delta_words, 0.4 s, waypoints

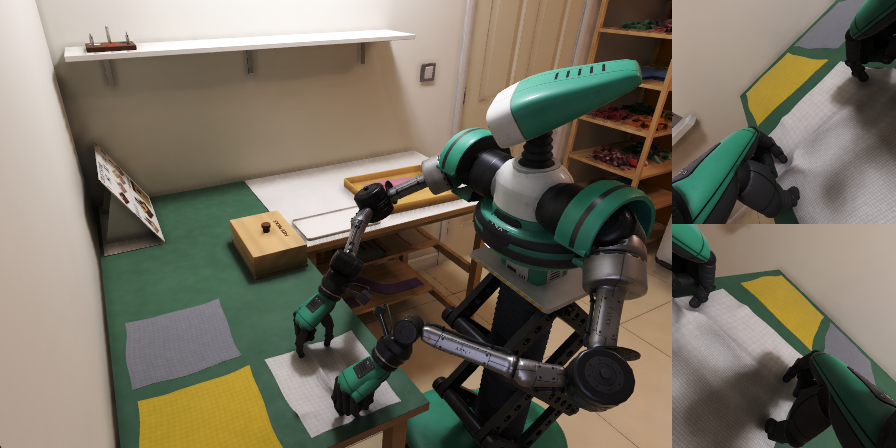R -54 800 866, 1 100 0, -84 1 -55, 37, tips 15 11 124, 15 82 126, 6 44 74, -10 40 66, -21 39 60. L 35 799 687, -1 100 -1, 95 1 31, 22, tips 15 -21 124, 15 -73 126, 7 -43 75, -10 -41 66, -21 -39 60. Base. Camera 815, 0 47 88, 100 0 0

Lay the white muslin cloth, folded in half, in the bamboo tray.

R down 3 tipaway 0 close 7t499505500i500495500r500500500l500500500 L down 3 close 19t501495500i500509500m500500500r500500500l500500500 B500500500
